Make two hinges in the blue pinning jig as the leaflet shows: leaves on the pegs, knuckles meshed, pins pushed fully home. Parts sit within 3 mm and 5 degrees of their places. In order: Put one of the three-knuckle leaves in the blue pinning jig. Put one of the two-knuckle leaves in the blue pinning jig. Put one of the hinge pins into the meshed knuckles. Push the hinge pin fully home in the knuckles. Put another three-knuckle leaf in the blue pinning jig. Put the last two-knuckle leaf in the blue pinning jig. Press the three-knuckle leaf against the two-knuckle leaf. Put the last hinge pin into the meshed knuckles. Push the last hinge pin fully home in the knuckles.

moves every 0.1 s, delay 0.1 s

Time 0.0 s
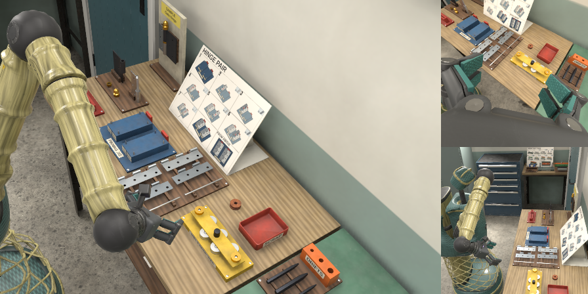C543 R480728429528567569585517449112e409644486

hold
B496500502
B485500507
B472500514
B460499520
B450499525
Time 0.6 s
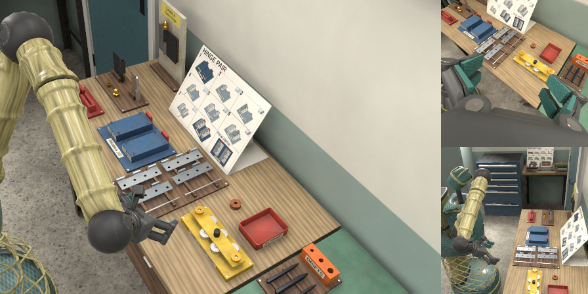C543 R475728428526567570586517452112e404644484

R499499501 B443499527
R499499500 B439498529
B440498529
R500500501 B446499525
B455499520
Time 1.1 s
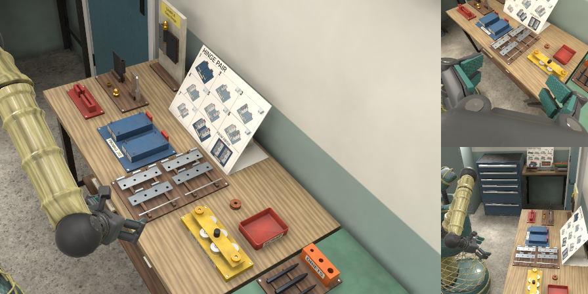C543 R456727426518567572591517461112e381644474

B465499516
R500500501 B479500509
hold
hold
hold
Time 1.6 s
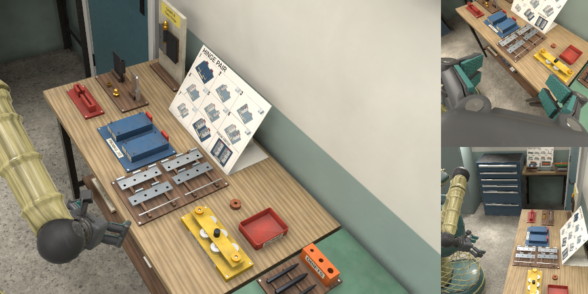C543 R449727424516567573592517465112e369643467

R499499500
hold
hold
hold
hold
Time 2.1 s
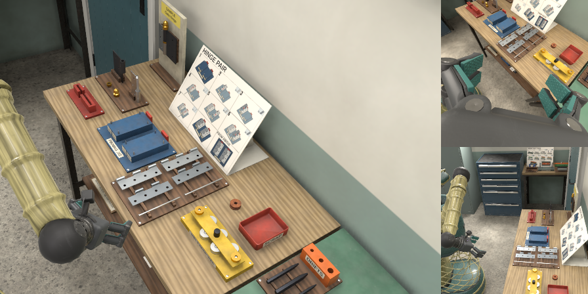C543 R449728424515567573592517465112e369644467

hold
R500500501
R503501502500501500500
R506503504500503501500e500499498
R510506506501504501500e499498496
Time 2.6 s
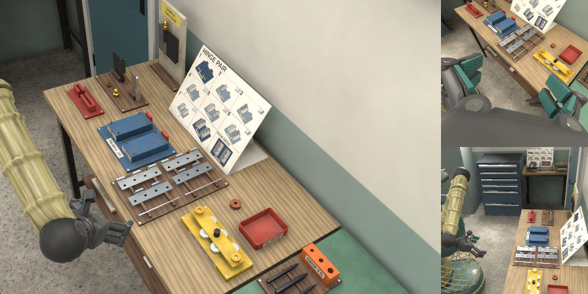C543 R450728425516567573592517464112e370644468

R513508508501506501500e499498495
R517509511501508502500e499498496
R520510515502509503500e499498495
R524511517503511503500e499498494
R526512519503513503500e498497493
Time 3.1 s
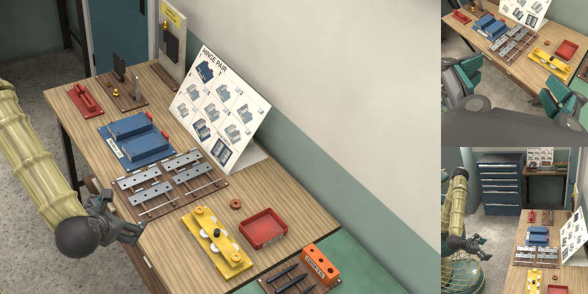C543 R459733431523565572585523453112e370643465

R528512523504514504500e497496492
R529512527506516505500e497496491
R530513530507518506500e497496491
R530512532508520506500e496495491
R529510536510521507500e495495490
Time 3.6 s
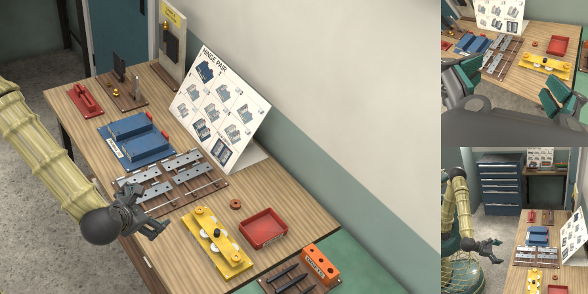C543 R475740445536562570565537434112e369641461

R527509539511522509500e495495489
R525508541513524511500e494495489
R521507543515525512500e494494488
R516506544516525513500e494494488
R512504546517525515500e494494488
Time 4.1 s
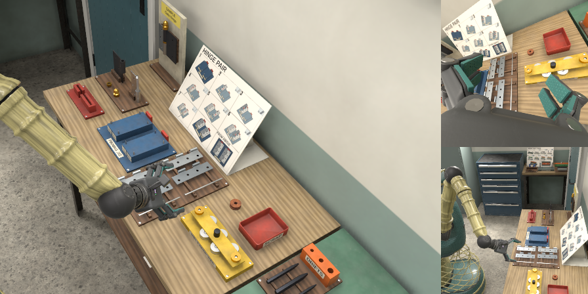C543 R489746467553555564524563426112e368639455

R507504547518526517500e493495487
R501504547518527518500e493495486
R496504544518527519500e495495487
R493504540518526520500e497496488
R491506535518526521500e500498489
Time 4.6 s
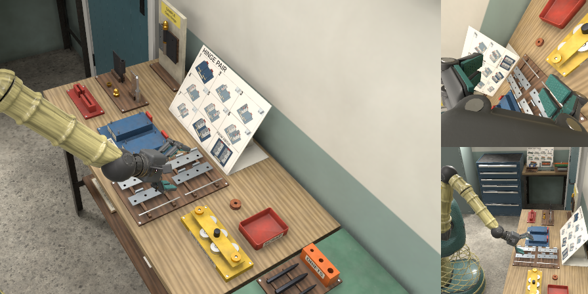C543 R490749491564556553467582453112e365636448

R491507529517525520500
R491507524516524519500
R491507520514524519500e506501490
R492507516513524518500
R492507515513523517500
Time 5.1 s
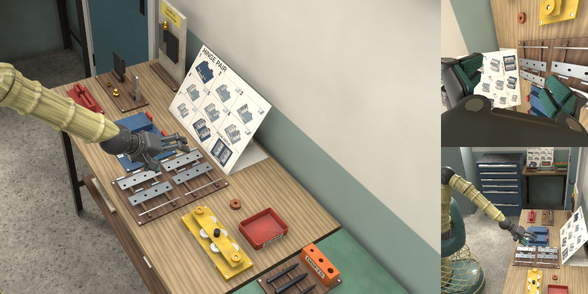C543 R485753505563567540427568503112e366636443

R491507513513523516500
R491506511511522515500e509502493
R490505511510521514500e510503490
R490504509509520513500e510503491
R489504508509519513500e509503492
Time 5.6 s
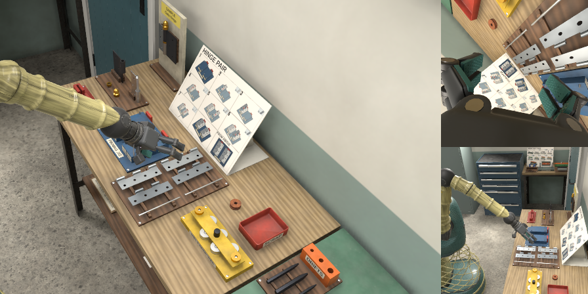C543 R480757511558576529422540548112e371637439

R489502509508518512500e508502493
R489501508506517510500e508502493
R489501507505515509500e508502494
R490502506505514509500e507502494
R491501505505512508500e506502495
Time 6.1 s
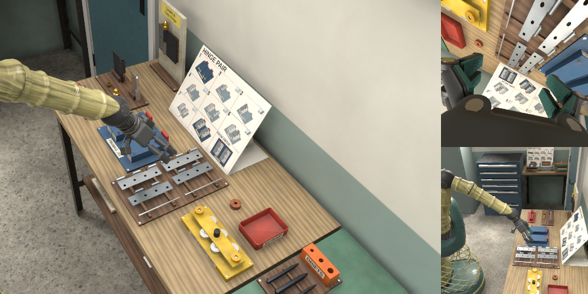C543 R474758515550584521437518575112e375638436

R491500505504510506500e504502495
R492499504503509505500e504502496
R494500503502507504500e504502497
R496500502501505503500e503501498
R497500501501503502500e502501498
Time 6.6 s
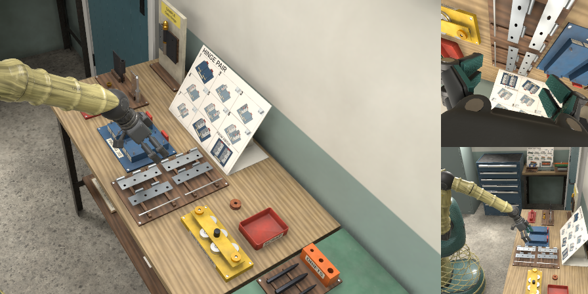C543 R470758517545588518450508586112e377639435

hold
hold
hold
R494506500501499504487
R488514499502498508466
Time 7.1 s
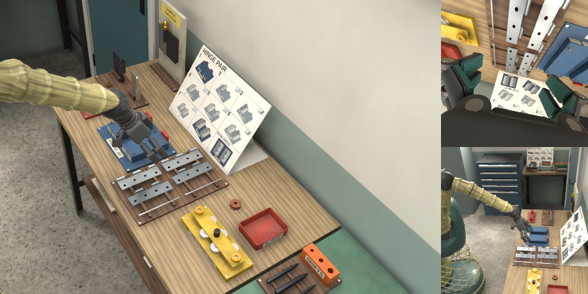C543 R470758517544588518451506587112e377639434

R484521497503496511500
R481525498503495513460
R479526498504496514460
R480524498504496513465
R483518498503496511500e529521471
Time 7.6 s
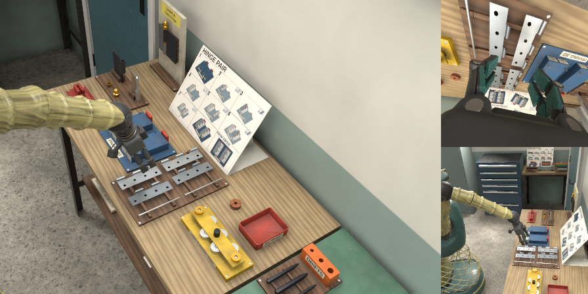C543 R460771516522594525446490584065e392646420

R488511499502497508500e522517478
R494506500e512510488
R498503501e505504497
Re502501500
hold
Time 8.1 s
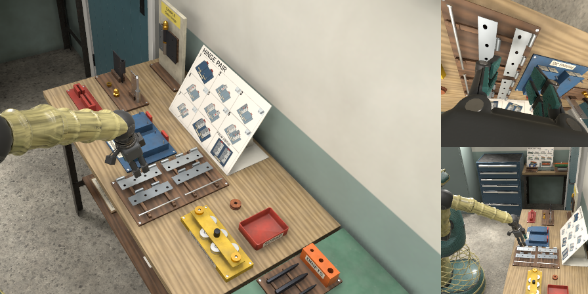C543 R456775516512595528444483581062e401653411

hold
hold
R501507503
R502516507
R505526511
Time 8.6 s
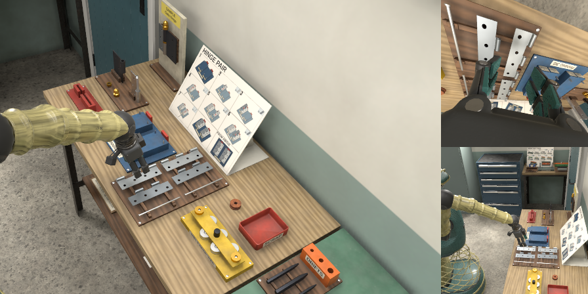C543 R456777516512595528444483581061e402653412

R506531513
R505531513
R504527511501501501500
R503521508
R502515505500500500500
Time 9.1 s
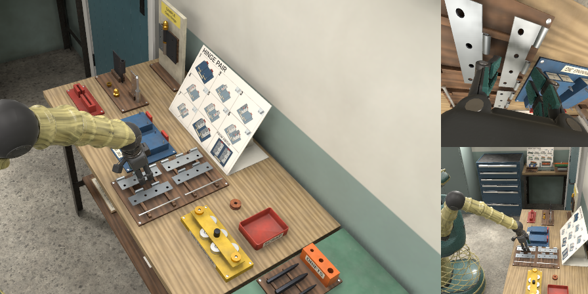C543 R459793523511595528445482582062e409659425

R500507502
R499501501
hold
R500500500500500500478
hold
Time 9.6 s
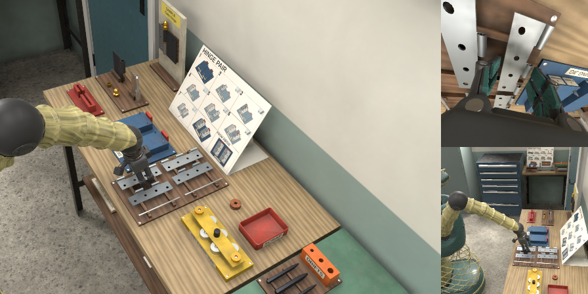C543 R459796524511595528445483582062e411660428

hold
hold
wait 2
R500491500
R499481502
R497470508e492493491
